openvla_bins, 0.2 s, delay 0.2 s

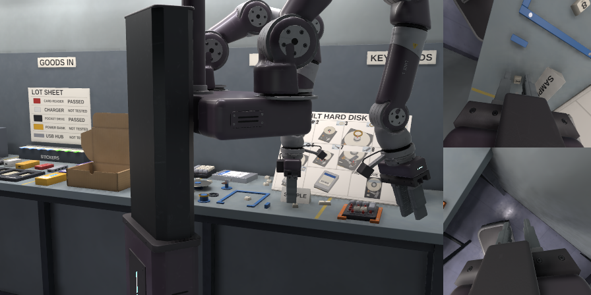R 422 140 1032, 31 93 19, 43 4 -90, 28. L 209 150 1409, 0 99 15, 11 -15 98, 27. Base. Camera 1245, 0 -99 -15

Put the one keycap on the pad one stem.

128 128 128 128 128 128 76 130 130 129 128 127 130 73 128 128 128
